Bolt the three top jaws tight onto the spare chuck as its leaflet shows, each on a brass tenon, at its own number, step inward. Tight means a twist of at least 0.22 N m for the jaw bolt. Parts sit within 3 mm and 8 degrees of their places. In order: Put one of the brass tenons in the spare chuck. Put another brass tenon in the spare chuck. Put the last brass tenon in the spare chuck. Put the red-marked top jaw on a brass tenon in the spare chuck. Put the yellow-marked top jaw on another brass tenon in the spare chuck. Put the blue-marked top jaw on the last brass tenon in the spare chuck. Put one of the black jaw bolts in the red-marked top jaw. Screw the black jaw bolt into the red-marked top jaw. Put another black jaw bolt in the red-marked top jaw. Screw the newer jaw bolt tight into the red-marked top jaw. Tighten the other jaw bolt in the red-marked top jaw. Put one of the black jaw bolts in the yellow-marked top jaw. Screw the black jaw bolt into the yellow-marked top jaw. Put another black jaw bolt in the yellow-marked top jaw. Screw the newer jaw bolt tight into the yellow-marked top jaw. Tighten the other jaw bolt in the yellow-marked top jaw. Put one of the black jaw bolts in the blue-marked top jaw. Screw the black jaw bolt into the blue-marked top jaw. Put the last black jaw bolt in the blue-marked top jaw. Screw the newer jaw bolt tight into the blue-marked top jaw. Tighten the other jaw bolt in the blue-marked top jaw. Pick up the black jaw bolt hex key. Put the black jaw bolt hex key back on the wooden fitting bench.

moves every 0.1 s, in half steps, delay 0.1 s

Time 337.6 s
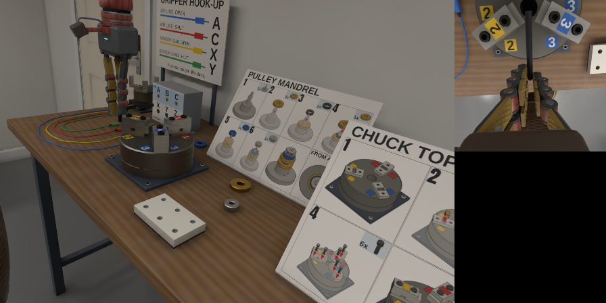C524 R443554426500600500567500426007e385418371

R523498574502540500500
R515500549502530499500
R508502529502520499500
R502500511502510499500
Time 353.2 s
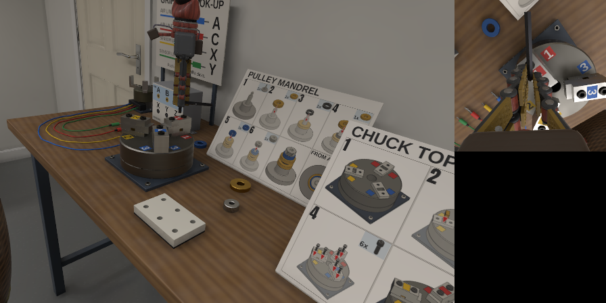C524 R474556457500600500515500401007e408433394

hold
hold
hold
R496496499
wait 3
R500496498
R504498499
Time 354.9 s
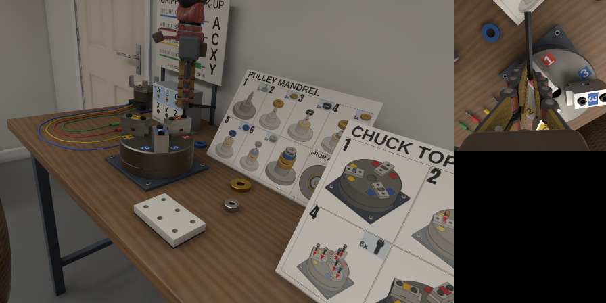C524 R477557458500600500515500401007e411435395

R499498498500502500500
R498498500500508500500
R496498499500510500500
R496500499
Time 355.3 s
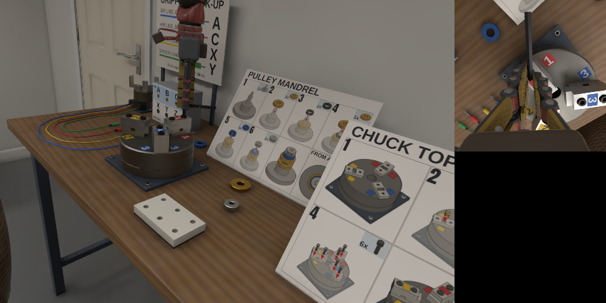C524 R477558458500600500514500401007e411435395

R496504499500498500500
R496504499500494500500
hold
hold
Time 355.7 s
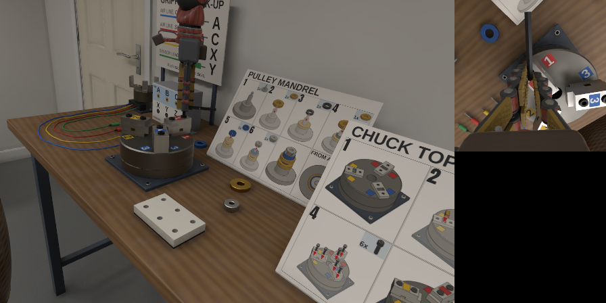C524 R477559458500600500515500401007e411435396

R496498499500506500500
R497498497500514500500
R497498497500516500500
R497498497500516500500
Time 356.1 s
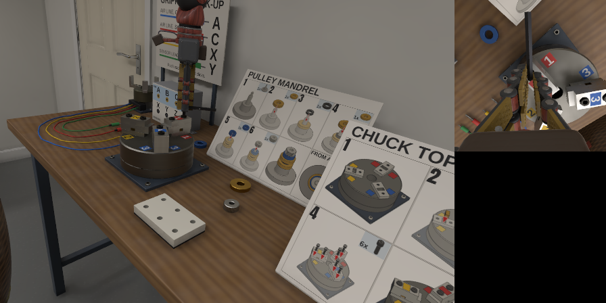C524 R477559458500600500510500401007e411435396

R497498497500516500500
R497498497500518500500
hold
hold
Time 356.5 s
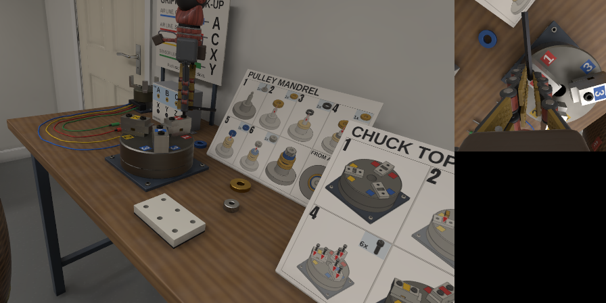C524 R477559458501600500500500400008e411435396

hold
R497498497501490502500
R497496497501480502500
R497484495500484500500
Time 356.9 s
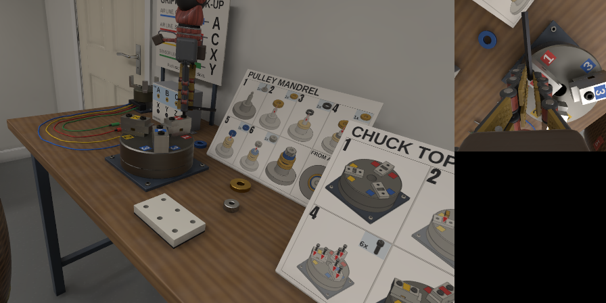C524 R477559458500600500502500400008e411435396

R493470488498496500500
R476470463500520500500
R461480439500542500500
R454488425500554500500
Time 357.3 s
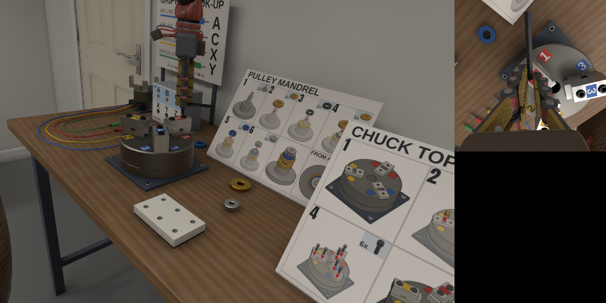C524 R475555455500600500503500400007e408432392

R455492423498556500500
R457498432498550500500
R462500444498542501500
R474500461500530502500
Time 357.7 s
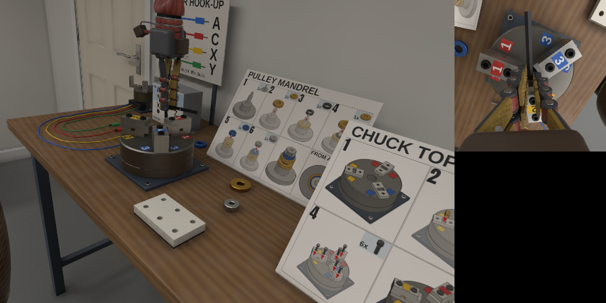C524 R466554438501600501464501407007e400425382

R483502475500520500500
R491502487498510500500
hold
hold
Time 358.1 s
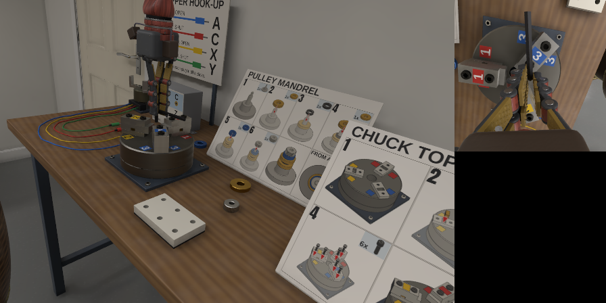C524 R462556432500600500449500414007e397424379

hold
hold
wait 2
R500496498
R503498495
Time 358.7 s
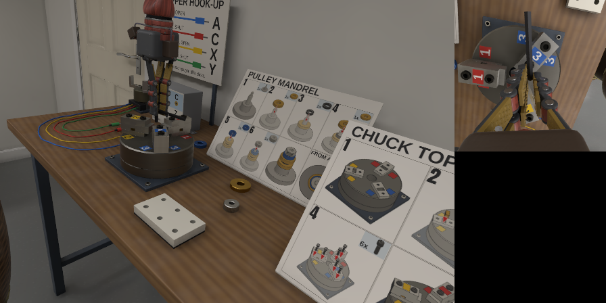C524 R462556432500600500449500414007e398424379

R506500493
R506502491
R508500492
R505500495
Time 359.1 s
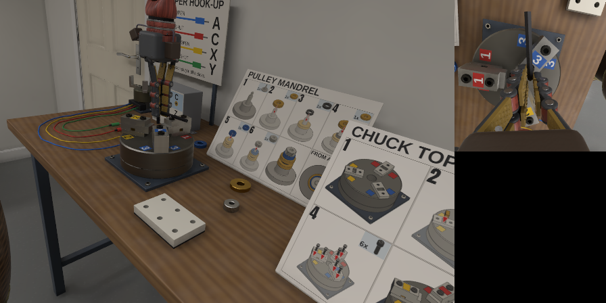C524 R464556431500600500449500414007e398424379

R500502498
R497504497500498500500
R495502497500494500500
hold
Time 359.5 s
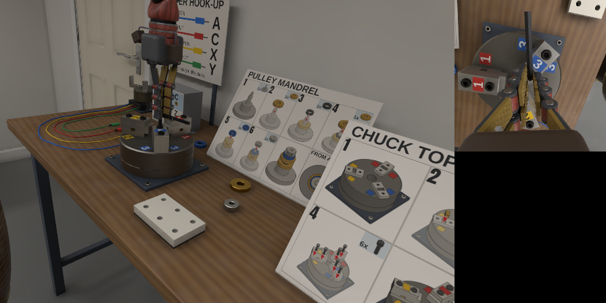C524 R465557431500600500449500414007e399425379

R497500497500502500500
R498500500500508500500
R498500501500512500500
R498504501
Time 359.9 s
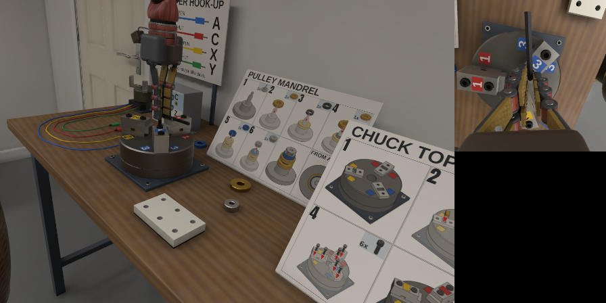C524 R465557431500600500448500415007e400425379

R496508499500498498500
R498496500500500500500
R496496499
R498496500500502500500
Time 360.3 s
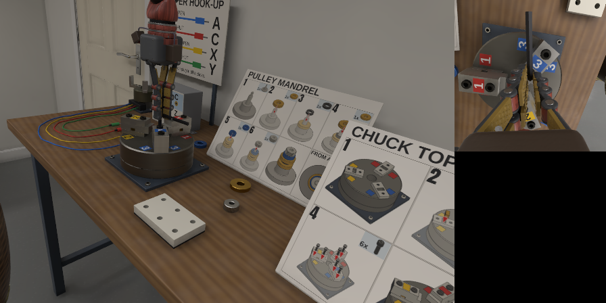C524 R465557431500600500446500416007e399425379

hold
hold
hold
hold
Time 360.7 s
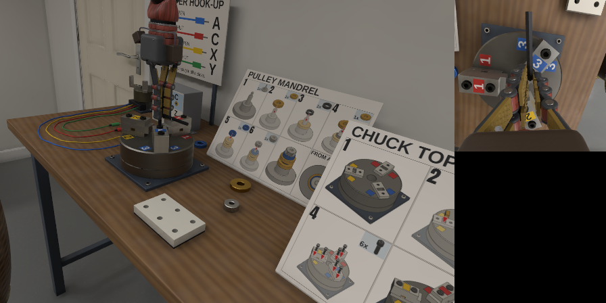C524 R465557431500600500446500416007e399425379

R498500500500494500500
R498504500500486500500
R496504499500496500500
R494500499500510500500
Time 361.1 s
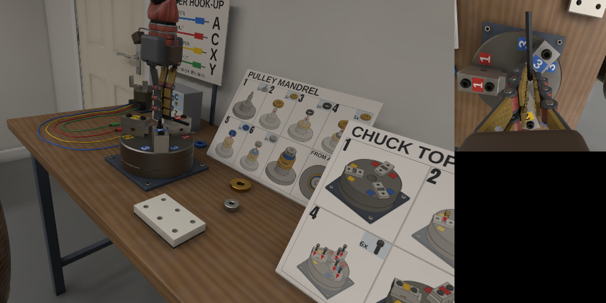C524 R465558431500600500450500414007e400425380

R495500497500502498500
R495502497500490500500
R495502495500496500500
R497500495500510502500
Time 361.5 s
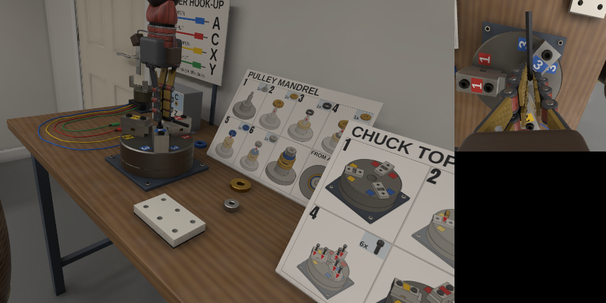C524 R465559431501600500450501413007e399425380

R497502495500504502500
R499502498500490500500
R499502498498496500500
R498502500498510500500
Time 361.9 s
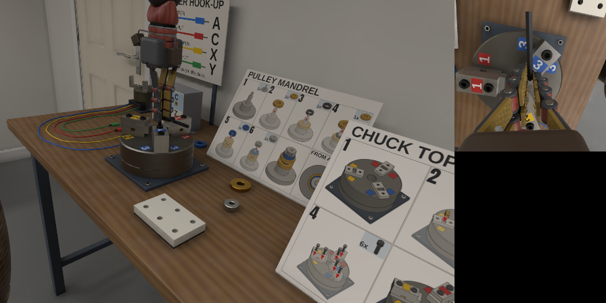C524 R465559431500600501450501413007e400425379

R498500500500508500500
R497502497500498500500
R497502497500494500500
hold
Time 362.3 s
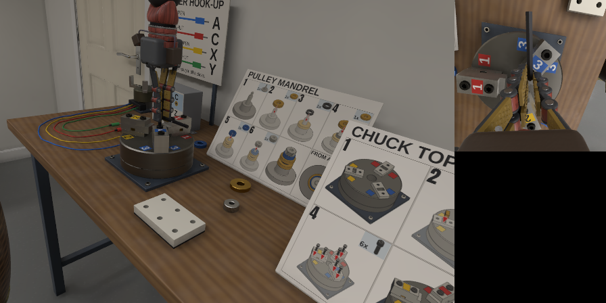C524 R465559431500600500447500415007e400425380

hold
R497502497500508500500
R497502497500514500500
R497502497500516500500
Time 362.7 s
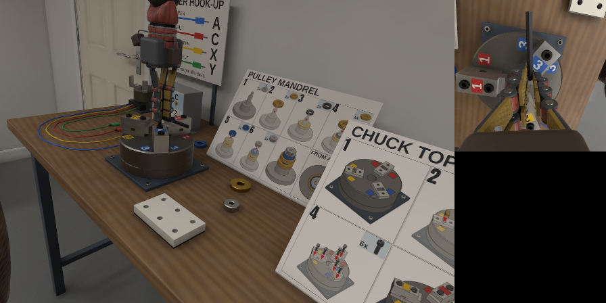C524 R465559431500600500447500415007e400425380

R495502497500516500500
R495502497500518500500
R495502497500518500500
R495502497500514502500
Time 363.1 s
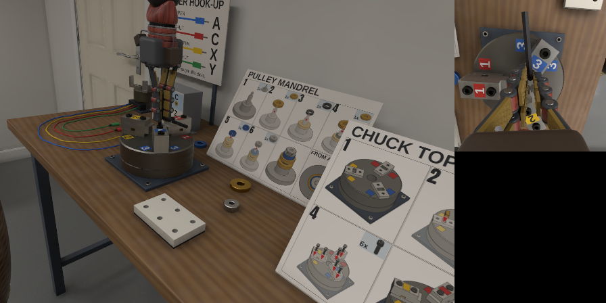C524 R465559431501600500439500421008e400425380

hold
hold
R495502497502490500500
R495500495502478500500
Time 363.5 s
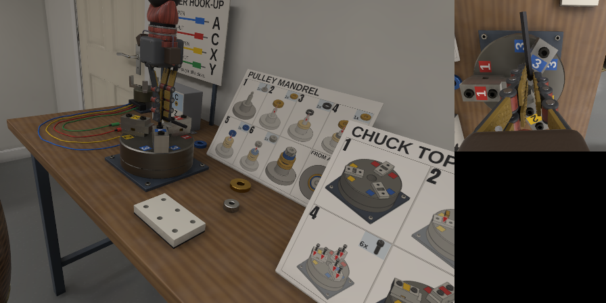C524 R465559431500600499436500423008e400425380

R495490497500484500500
R495478495500498500500
R498470483500524502500
R501474469500550500500
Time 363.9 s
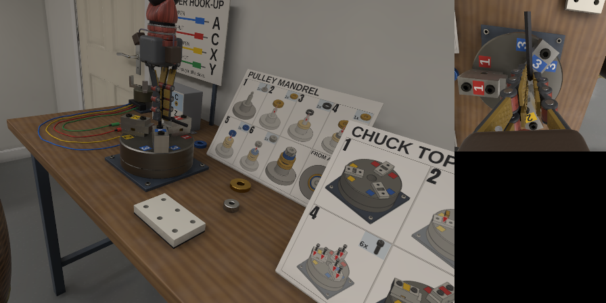C524 R465558431501600500443500418007e399424379

R506486468500558500500
R505498472500554500500
R502502482498540500500
R500502490498526500500
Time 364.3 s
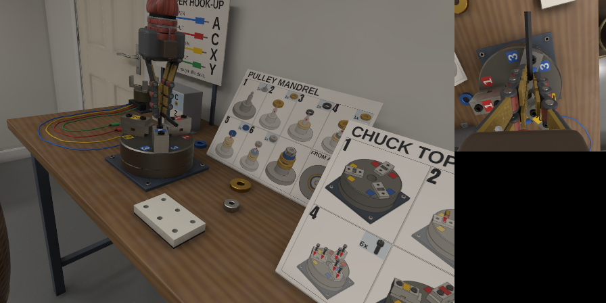C524 R466555425500600501416500446007e398423375

R497500495500514500500
hold
hold
hold
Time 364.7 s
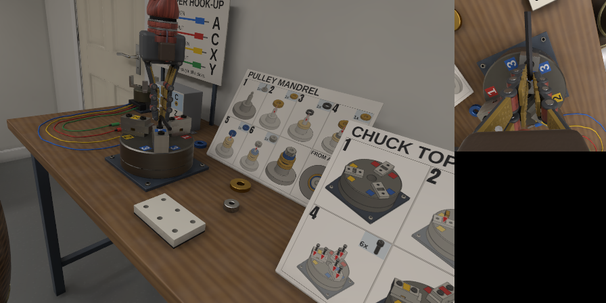C524 R466556424500600500410500457007e398423375

hold
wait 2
R499496496
R500498492
R502500490
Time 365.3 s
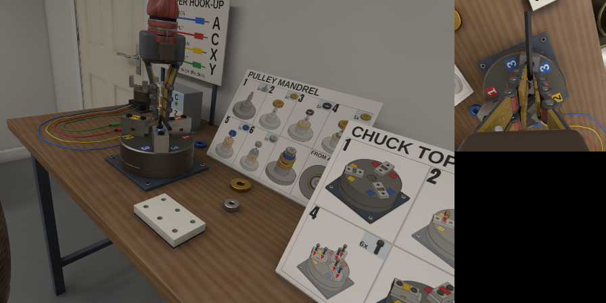C524 R466556423500600500410500457007e398423375

R502502490
R502502490
R502502490
R499502494499498498500
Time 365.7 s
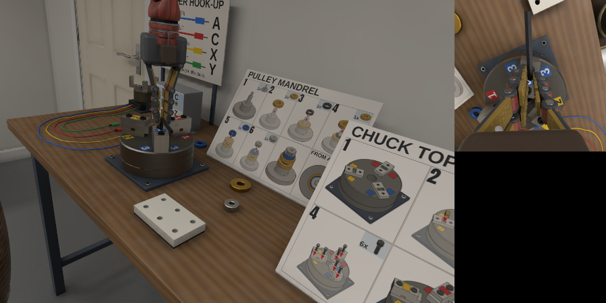C524 R467557421500600500410500457007e399423375

R499502496
R496500499500496500500
R497500497500494500500
R499500498500498500500
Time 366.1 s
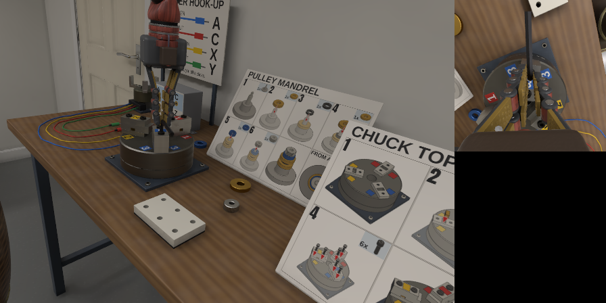C524 R467558421500600500411500455007e399423375

R499500498500506500500
R498500500500510500500
R498502500500510500500
R498504500500502500500
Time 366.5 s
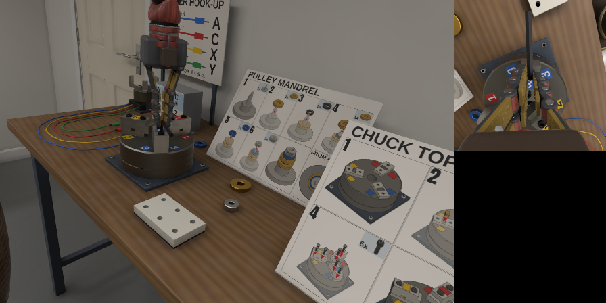C524 R467558421500600500410500457007e399424375

R499504498500494500500
hold
hold
R496500499500506498500
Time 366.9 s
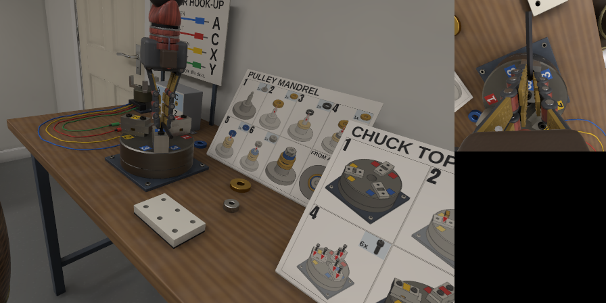C524 R467559421500600500410500457007e400424375

R496500499500512500500
R496500499500514500500
R497500497500516500500
R497500497500516500500
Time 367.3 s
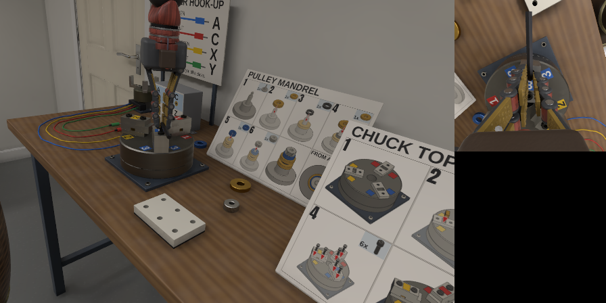C524 R467559421500600500407500464007e400424375

R496500499500516500500
R497500497500512500500
hold
hold
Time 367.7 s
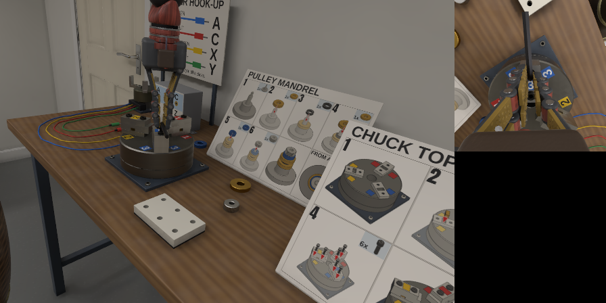C524 R467559421500600500404500471008e400424375

R497500497500492500500
R497496497500482500500
R497482497502486500500
R506468493500492500500
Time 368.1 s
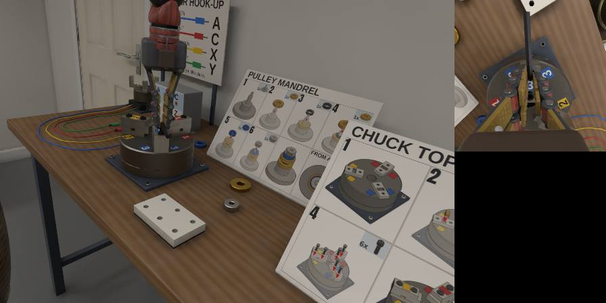C524 R467559421500600500406500465007e400424375

R538470478497488503500
R575484463492476506500
R600502452488462514500
R609510448486450517500
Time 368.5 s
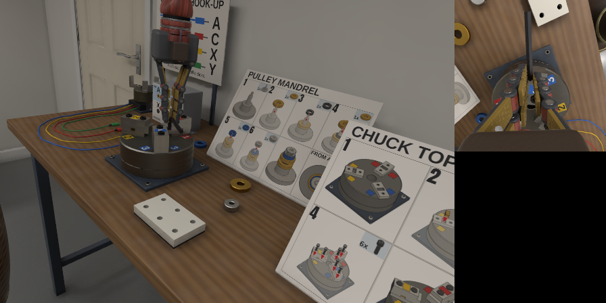C524 R478554415496600496413495451007e410427376

R610514444487444520500
R606512443489444520500
R604516445491446520500
R601524446490446522500
